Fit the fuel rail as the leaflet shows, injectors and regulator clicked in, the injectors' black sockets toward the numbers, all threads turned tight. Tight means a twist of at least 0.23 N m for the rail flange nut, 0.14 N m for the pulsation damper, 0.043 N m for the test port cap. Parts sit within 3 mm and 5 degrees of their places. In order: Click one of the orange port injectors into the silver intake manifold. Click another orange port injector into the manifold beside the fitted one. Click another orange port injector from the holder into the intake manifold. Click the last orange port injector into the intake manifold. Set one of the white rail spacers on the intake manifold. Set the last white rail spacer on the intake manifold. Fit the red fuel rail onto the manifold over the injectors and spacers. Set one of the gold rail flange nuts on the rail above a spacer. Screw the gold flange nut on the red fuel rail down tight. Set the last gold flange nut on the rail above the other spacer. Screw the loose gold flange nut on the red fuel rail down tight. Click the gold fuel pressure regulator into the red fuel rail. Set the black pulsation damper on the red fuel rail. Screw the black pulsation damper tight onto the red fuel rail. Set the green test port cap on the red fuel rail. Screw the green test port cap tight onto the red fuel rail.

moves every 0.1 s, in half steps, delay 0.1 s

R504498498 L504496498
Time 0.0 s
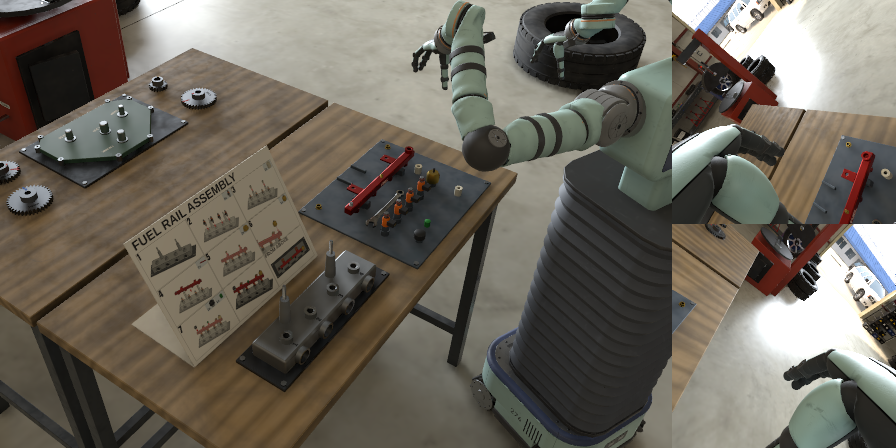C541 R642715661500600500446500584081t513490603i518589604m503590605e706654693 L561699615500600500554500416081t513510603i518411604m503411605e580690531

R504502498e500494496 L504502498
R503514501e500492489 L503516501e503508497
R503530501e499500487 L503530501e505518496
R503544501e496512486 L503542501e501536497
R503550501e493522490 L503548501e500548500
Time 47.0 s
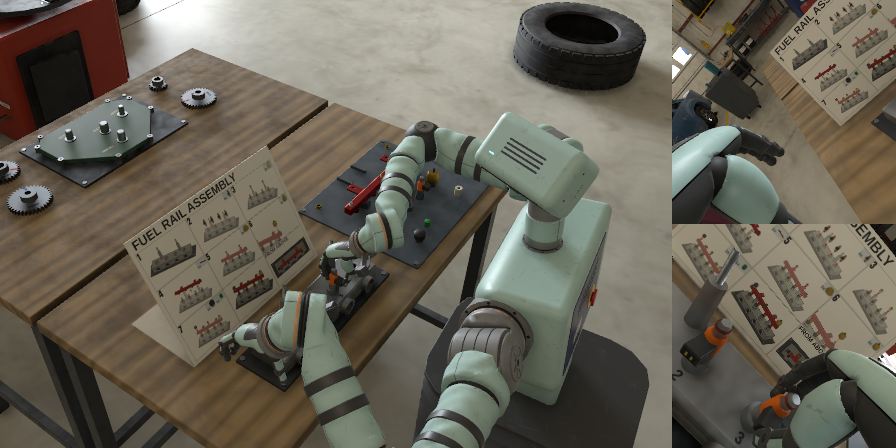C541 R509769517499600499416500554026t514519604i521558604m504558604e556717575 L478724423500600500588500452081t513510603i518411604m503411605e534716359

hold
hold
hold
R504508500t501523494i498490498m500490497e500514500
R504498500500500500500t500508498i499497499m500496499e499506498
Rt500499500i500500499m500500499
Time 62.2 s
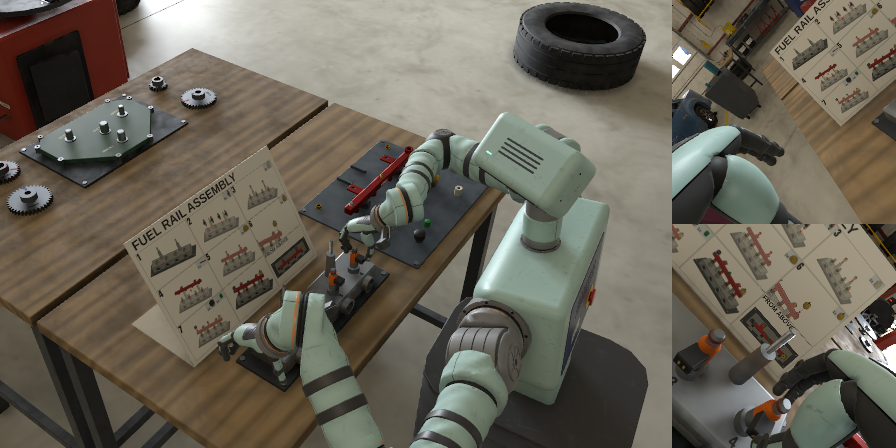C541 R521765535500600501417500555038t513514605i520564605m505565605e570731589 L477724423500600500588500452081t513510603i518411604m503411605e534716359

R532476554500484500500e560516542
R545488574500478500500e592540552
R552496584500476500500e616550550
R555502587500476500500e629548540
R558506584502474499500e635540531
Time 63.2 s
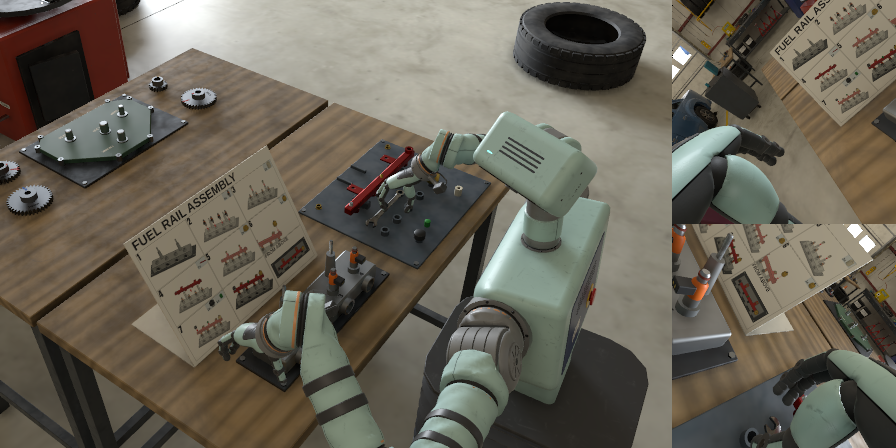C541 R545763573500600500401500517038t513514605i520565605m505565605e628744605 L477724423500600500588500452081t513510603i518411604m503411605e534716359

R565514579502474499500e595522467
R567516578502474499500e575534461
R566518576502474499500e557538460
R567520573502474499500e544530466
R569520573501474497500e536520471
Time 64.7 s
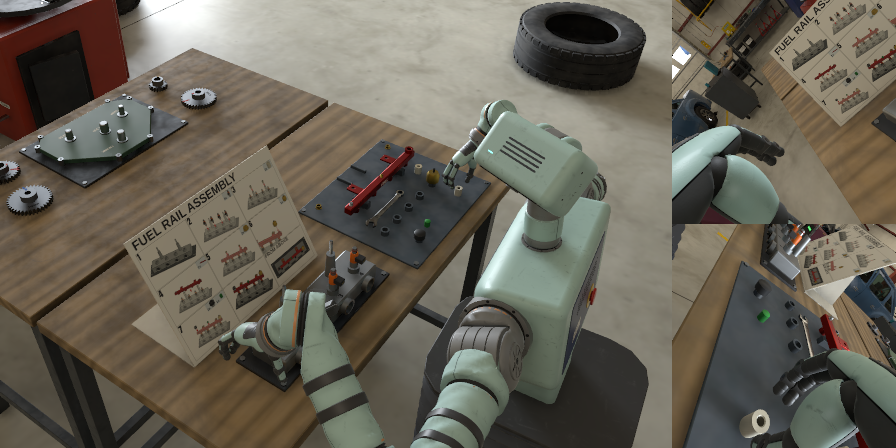C541 R591782623500600500410500456038t513514605i520565605m505565605e661757588 L478724423500600500588500452081t513510603i518411604m503411605e534716359

R500516500500498500500
R502512499
R502510499
R502506499
hold
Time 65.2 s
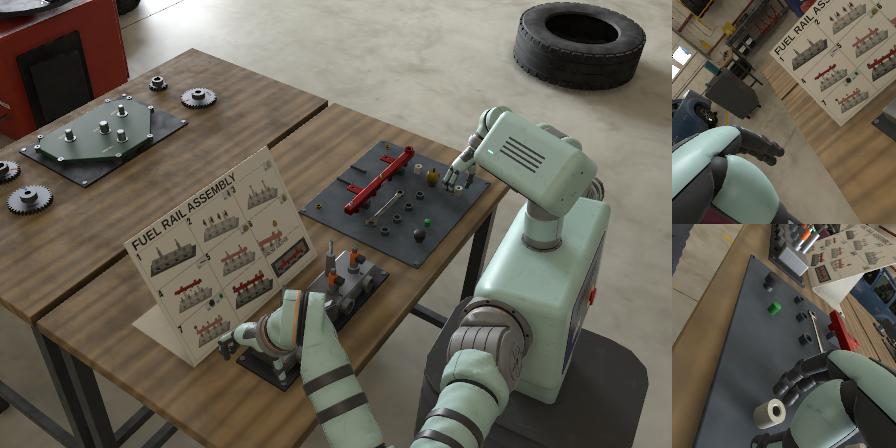C541 R591787624500600500411500455038t513514605i520565605m505565605e660759587 L478724423500600500588500452081t513510603i518411604m503411605e534716359

hold
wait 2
R501498497
R500498496
hold
hold
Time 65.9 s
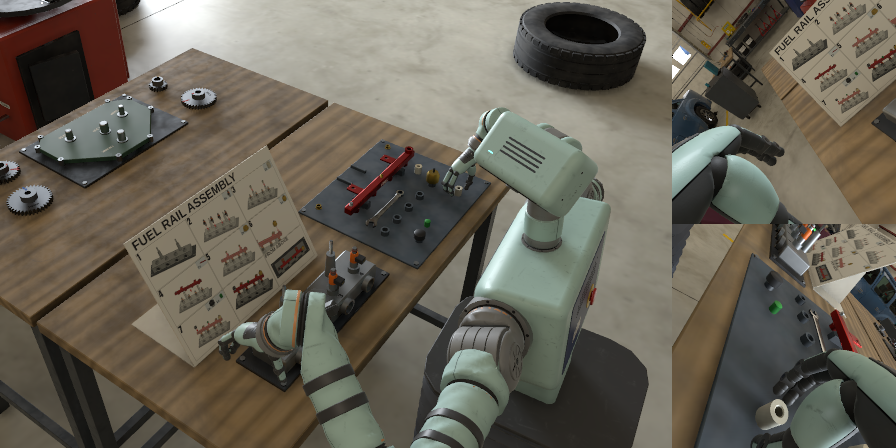C541 R591788623500600500411500455038t513514605i520565605m505565605e660760587 L478724423500600500588500452081t513510603i518411604m503411605e534716359

Rt500503500i500498500m500498500
Rt500506500i500495500m500495500
hold
R504496498t500505499i500496500m500495500
Rt500505499i500496500m500495500
Rt500504500i500496500m500495500
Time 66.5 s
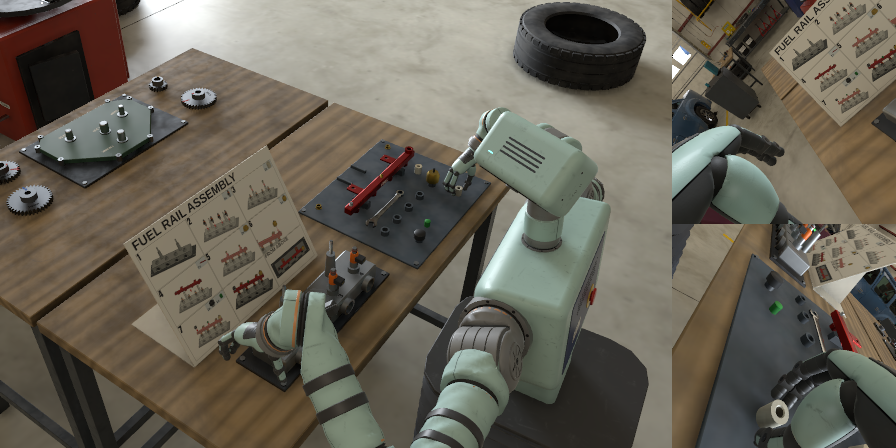C541 R591788623500600500411500455026t513520604i520559605m505559605e660760587 L478724423500600500588500452081t513510603i518411604m503411605e534716359

Rt500503500i500496500m500495500
R500498500t500503500i500496500m500495500
Rt500504500i500496500m500495500
Ri500496500m500495500
Rt500499500i500495500m500500499
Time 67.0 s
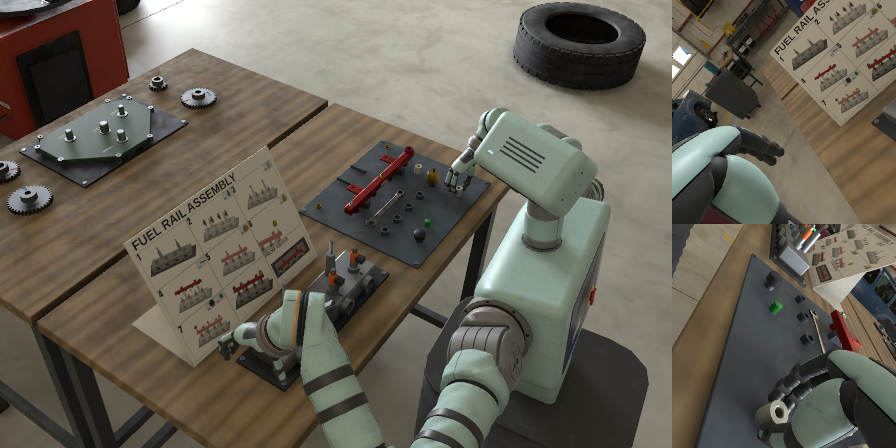C541 R591788623500600500411500455015t513524605i520553605m505552606e660760587 L477724423500600500588500452081t513510603i518411604m503411605e534716359

Ri500495500m500501500
Rt500505499i499500500m500497499
Rt501511498i499499499m500495499
Rt501510498
Rt501509498i499497499
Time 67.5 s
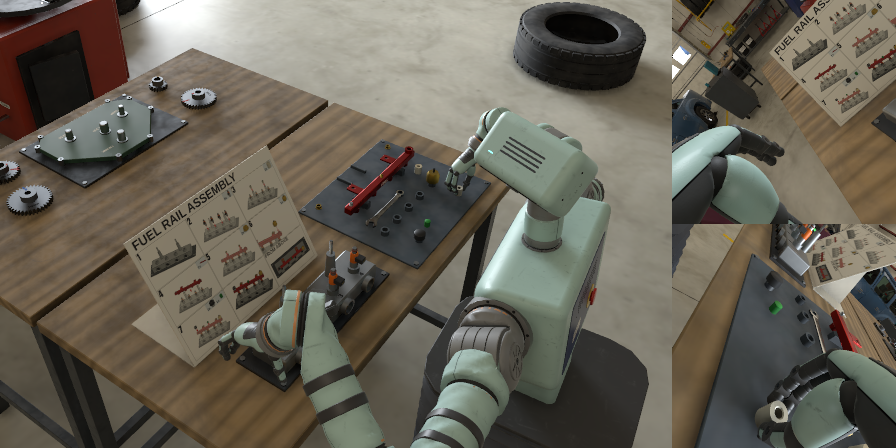C541 R591788623500600500411500455014t513525605i520552605m506551605e660760587 L478724423500600500588500452081t513510603i518411604m503411605e534716359

Ri499496499m499495498
hold
Rt500509498
R502496499t500510497m500495498
R502486499
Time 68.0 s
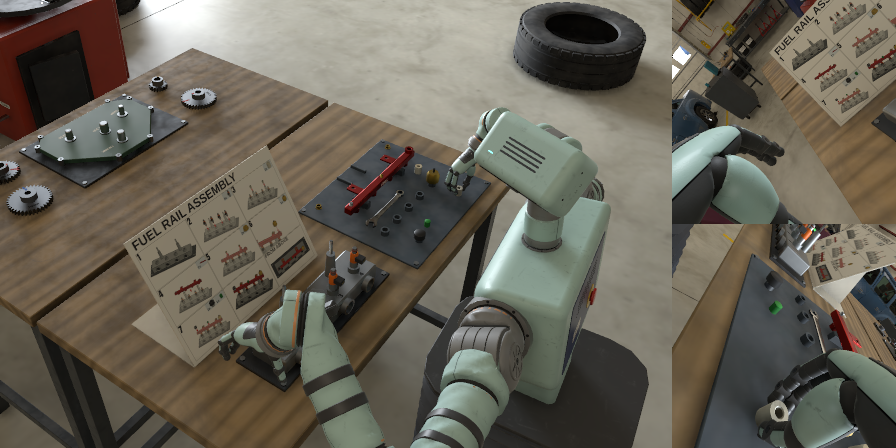C541 R591788623500600500411500455013t513526605i520552605m505551605e660760587 L478724423500600500588500452081t513510603i518411604m503411605e534716359

R501474497i500495498
R494462487500502500500m500494498
R487456475500504500500
R474458455500506500500t501511497i499496499e505492502
R459462435501508502500m500494497
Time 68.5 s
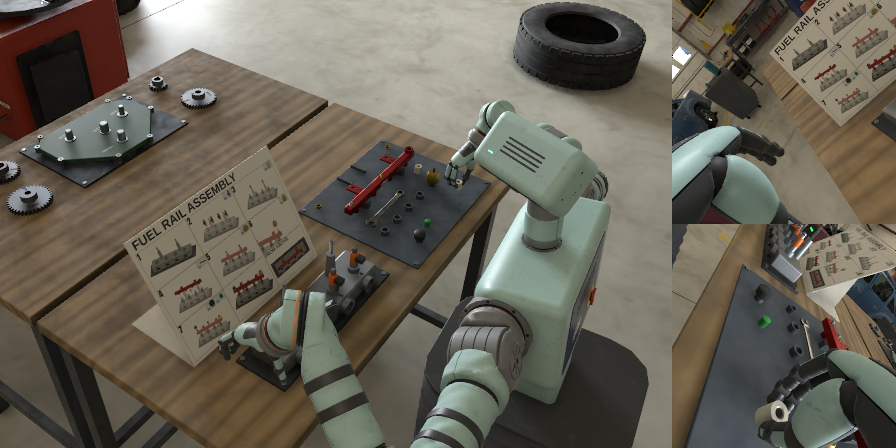C541 R589780620500600500410501457013t513525604i521551605m505551606e662756588 L478724423500600500588500452081t513510603i518411604m503411605e534716359

R448464425501510502500t501512497i499495499m500493497
R443464418498510501500t501512496e487496510
R441466414498510501500i499495498e479496516
R439468415498512501500e473490523
R439470415499512503500e464486527
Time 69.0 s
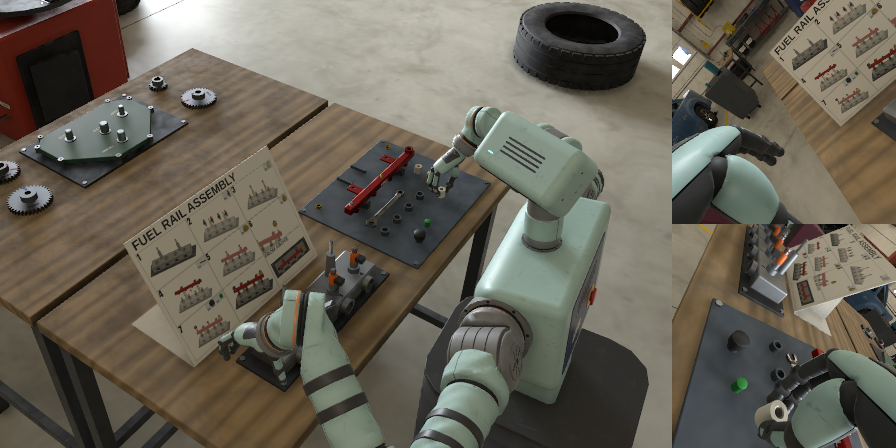C541 R573771598501600501406501466013t513526604i520551605m506550605e659754590 L477724423500600500588500452081t513510603i518411604m503411605e534716359

R439470415499510503500e453484531
R438472418499510503500e440478537
R436472419498512501500e426474541
R434472418498510501500e410474539
R434472418499510503500e396476532
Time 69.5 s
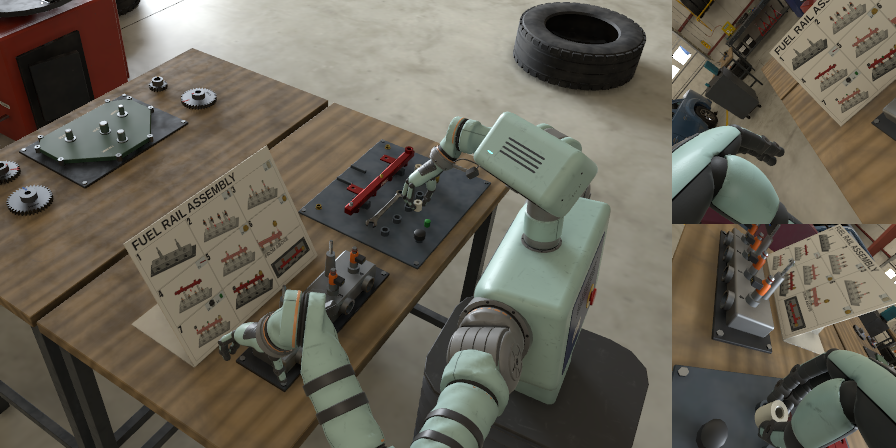C541 R556763575501600501403501476013t513526604i520551605m506550605e645748600 L478724423500600500588500452081t513510603i518411604m503411605e534716359

R434472418499512503500e383482522
R433472420499512503500e372486512
R433472420499510503500e367486499
R432474418498510501500e365484486
R430474419498510501500e366480473
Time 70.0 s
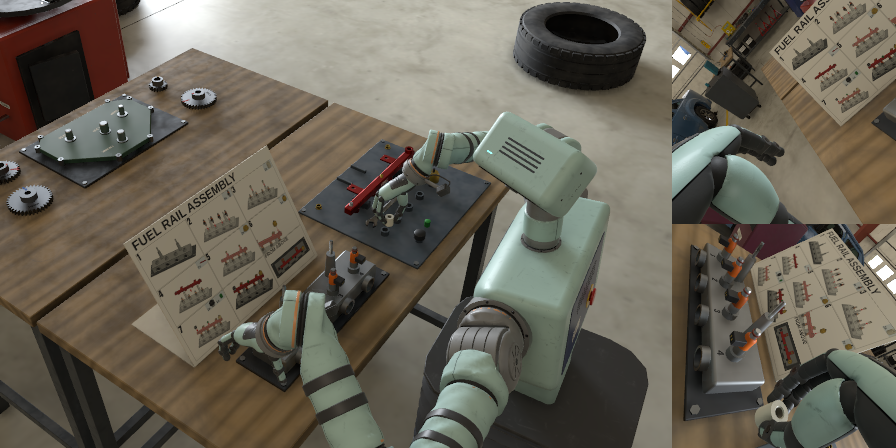C541 R537757553500600501401500487013t513526604i520551605m506550605e612742605 L477724423500600500588500452081t513510603i518411604m503411605e534716359

R430474419499510503500e372478462
R431476421499512503500e382476453
R429476422499512503500e388472444
R429476422501510502500e396472436
R429476422501510502500e405472428
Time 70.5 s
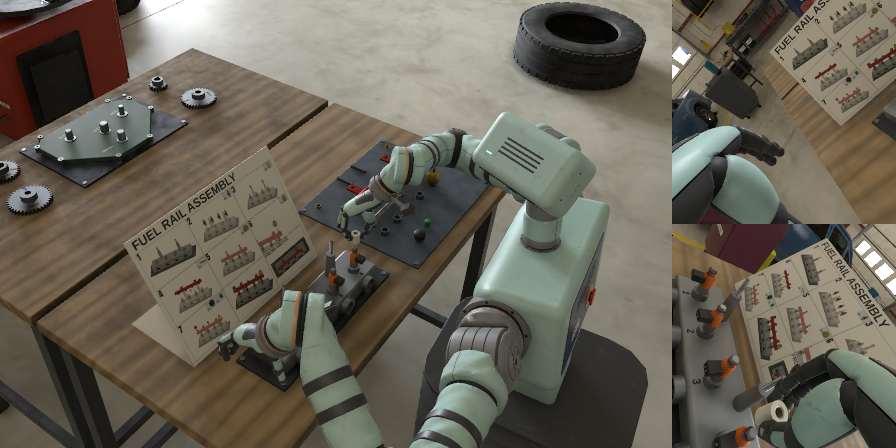C541 R517751531500600500400500497013t513526604i520551605m506550605e578735595 L477724423500600500588500452081t513510603i518411604m503411605e534716359

R427476423499512503500e416474423
R427478423499512503500e426476419
R428482424501510502500e435478415
R427484427501510502500e444480411
R432486434499510503500
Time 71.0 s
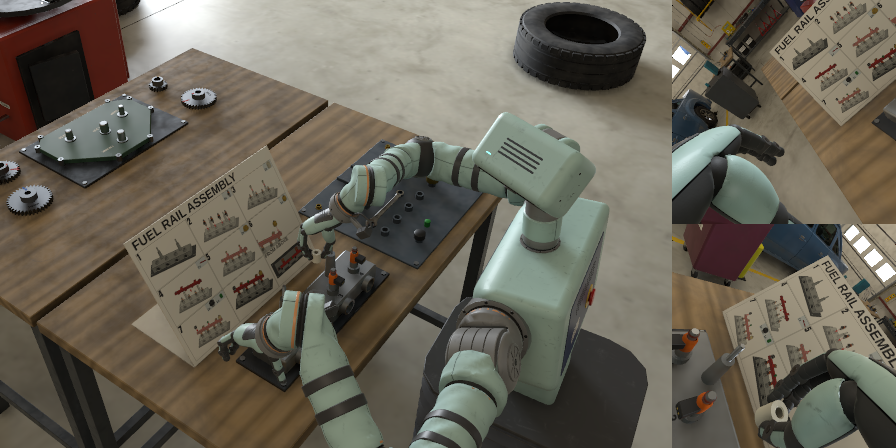C541 R496746510501600501400501507013t513526604i520551605m506550605e555727573 L477724423500600500588500452081t513510603i518411604m503411605e534716359

R440490441500508504500
R454500455500506504500
R467508469501506502500
R482514484
R496514495
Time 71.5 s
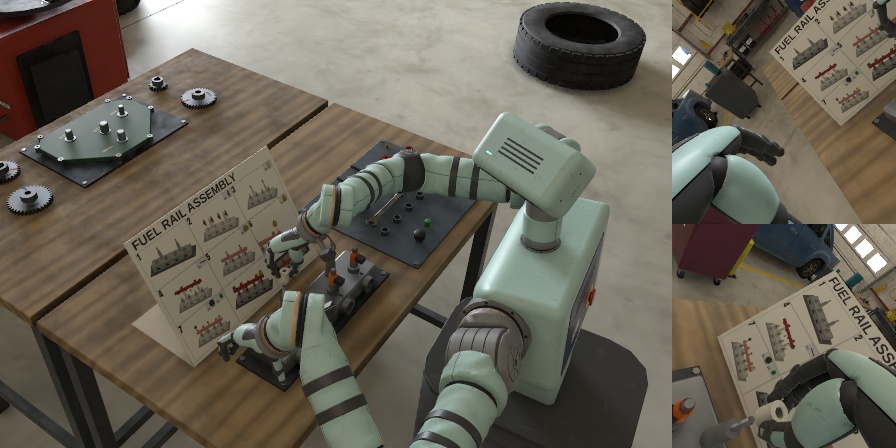C541 R483747497500600501401500514013t513526604i520551605m506550605e547723555 L477724423500600500588500452081t513510603i518411604m503411605e534716359

R503506501499500503500
hold
hold
Rm499492496
hold
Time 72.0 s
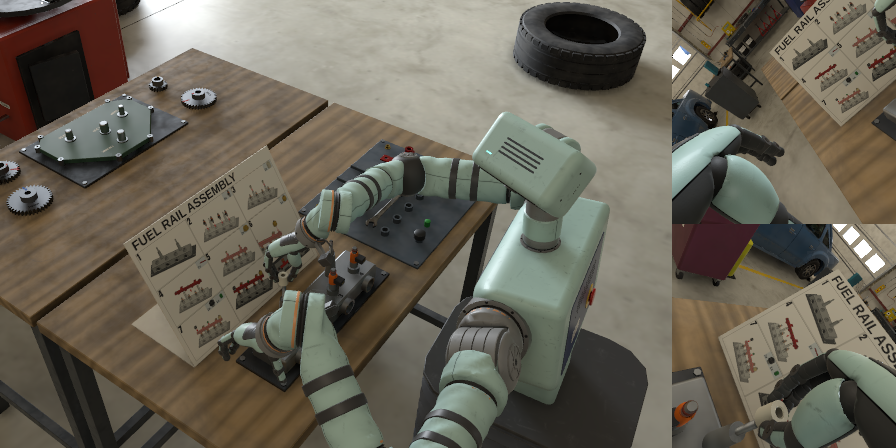C541 R482749497499600500401499514012t513526604i520551605m506550605e547725554 L477724423500600500588500452081t513510603i518411604m503411605e534716359

hold
R503496503
hold
hold
hold
R504502500504500498500
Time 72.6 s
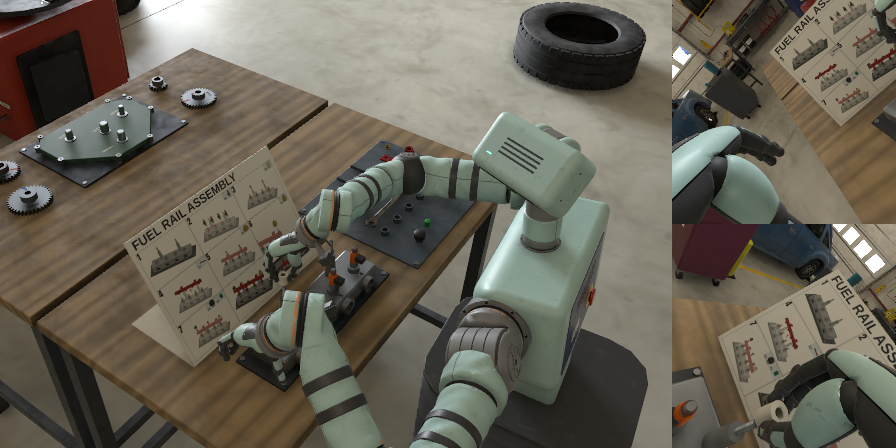C541 R482749497499600500401499514012t513526604i520551605m505550605e547725554 L477724423500600500588500452081t513510603i518411604m503411605e534716359

R506508499506500499500
R504510500
R504512500
R504516500
R503520501
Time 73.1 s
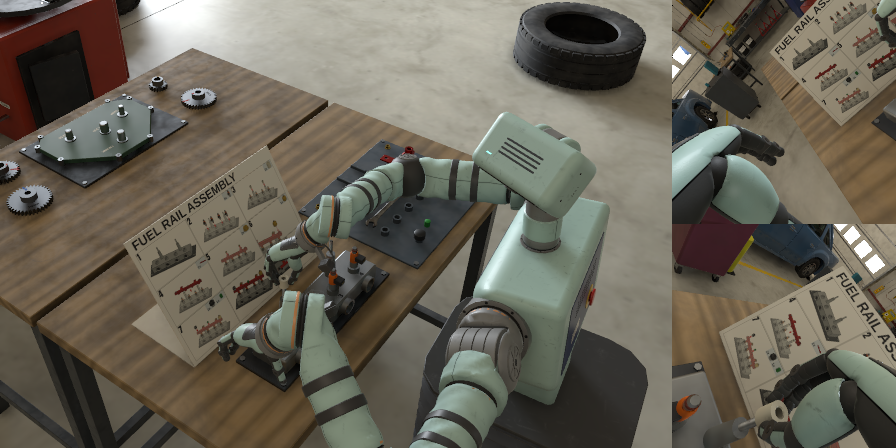C541 R483752497499600503401499514012t513526604i520551605m505550605e547726554 L477724423500600500588500452081t513510603i518411604m503411605e534716359

R503522501
R504524500
R504520500
R503516501
R503514501
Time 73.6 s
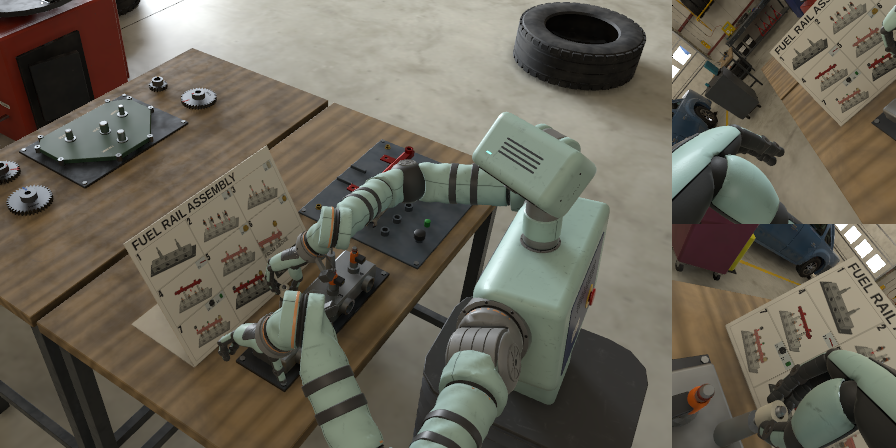C541 R483758497499600503401499514012t513525604i520551605m505550605e547730554 L477724423500600500588500452081t513510603i518411604m503411605e534716359

R503510501
hold
hold
Rt501509498i499497500m500495498
R505496502t500503499i500499499m500498499
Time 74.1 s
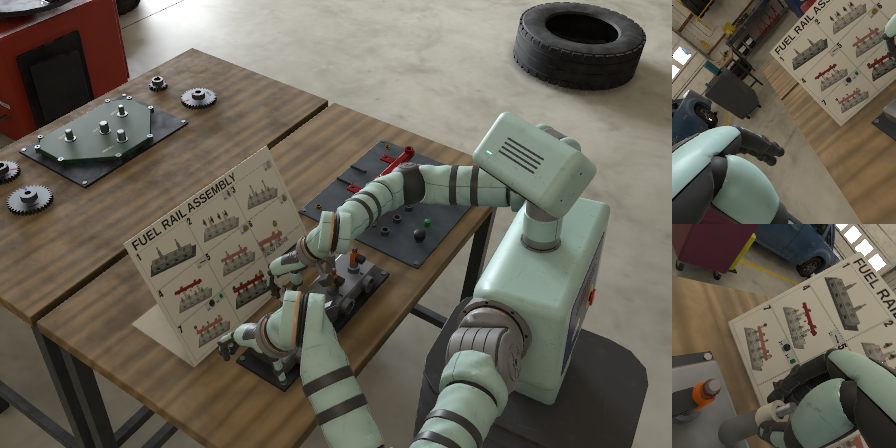C541 R483761497499600503401499514012t513525604i520551605m505550605e548731554 L477724423500600500588500452081t513510603i518411604m503411605e534716359

Rt500499500i500501500m500501500
R503496501t500499500m500501500
Rt500498500i500502500m500502500
Rt500498500i500502500m500502500
Rt500497500i500503500m500503500
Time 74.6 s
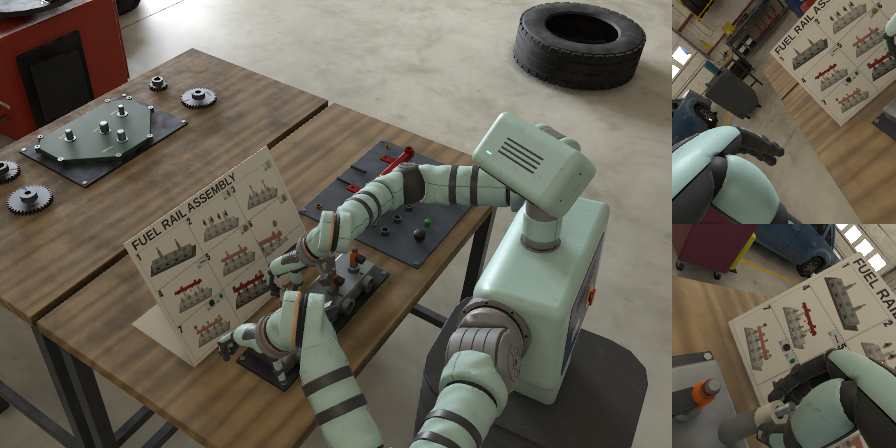C541 R483761497500600503401499514017t513523604i520553605m505552605e548731554 L477724423500600500588500452081t513510603i518411604m503411605e534716359

Rt500498500m500504500
R503494501i500503500m500505500
R503488501t500497500i500505500m500506500
R503480501
R504470500
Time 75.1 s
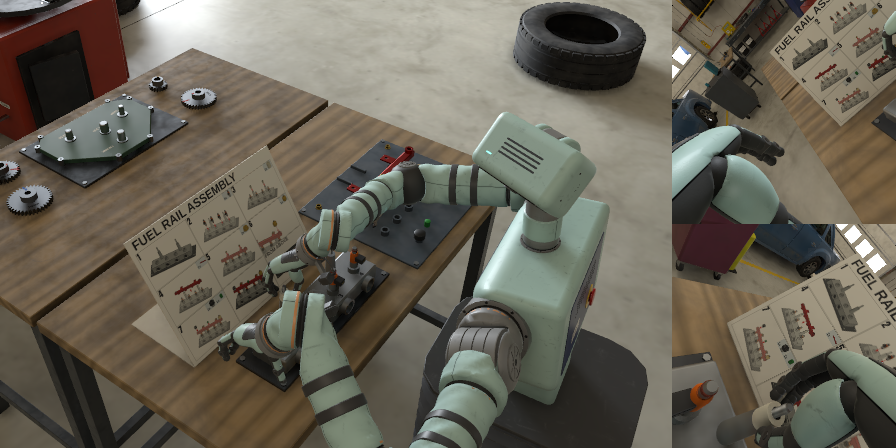C541 R483759497499600503401499514026t513520604i520559605m505559605e548731554 L477724423500600500588500452081t513510603i518411604m503411605e534716359

R506462504500502500500
R512454519500508500500
R522452536500516500500
R536462563500524500500
R547474584500528500500
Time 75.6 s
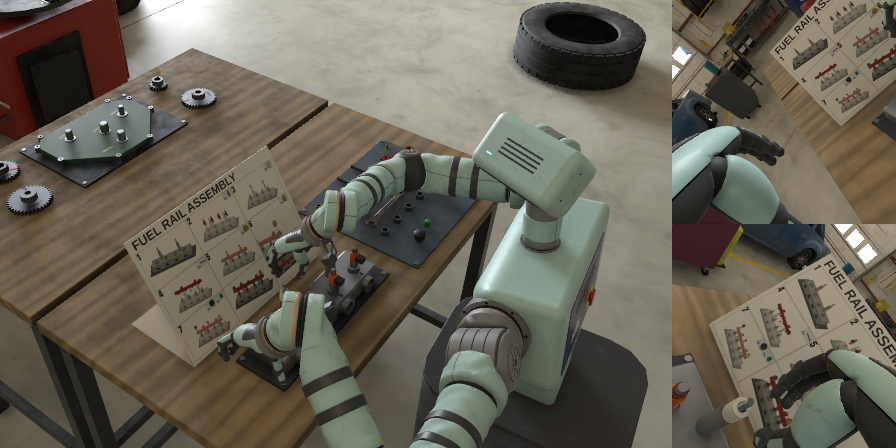C541 R486749503500600503403499523029t513519604i520560605m506561605e548725557 L477724423500600500588500452081t513510603i518411604m503411605e534716359

R552488591500530500500
R553496592500530500500e535486570
R553502592500530500500e541488569
R553506592499530498500e547482567
R553508592501530497500e549482564
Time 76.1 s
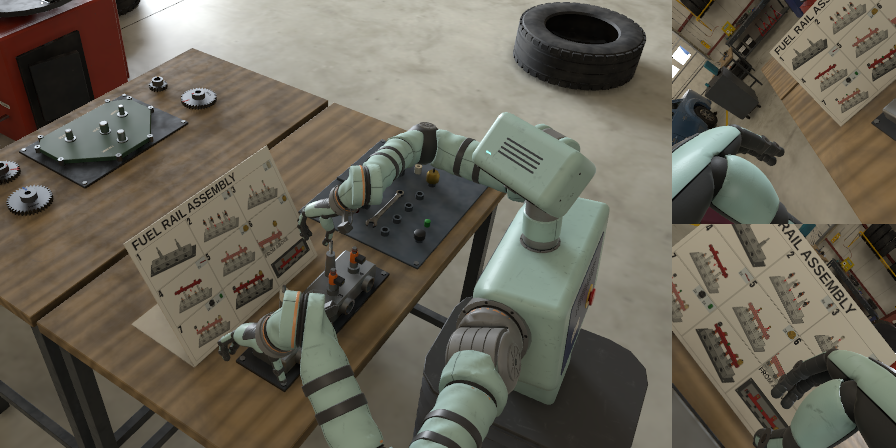C541 R499747528499600502413498549029t513518604i520560605m506561605e557720577 L477724423500600500588500452081t513510603i518411604m503411605e534716359

R555510592501530497500e555484561
R553512592500530500500e557486556
R553512592500530500500e563490554
R553516592499530498500e565494548
R552516591501530497500e568494547
